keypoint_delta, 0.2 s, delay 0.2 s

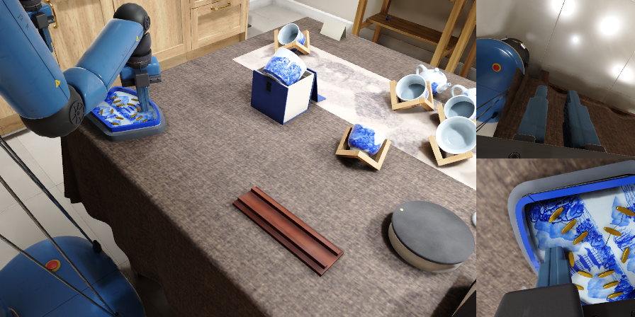R -223 566 838, 0 100 0, -94 0 -34, 0. L -552 526 1048, 0 100 0, 57 0 82, 22. Base. Camera 1383, 3 66 75, 100 -4 0

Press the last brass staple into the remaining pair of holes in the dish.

R499519500 L500500500 B500500500
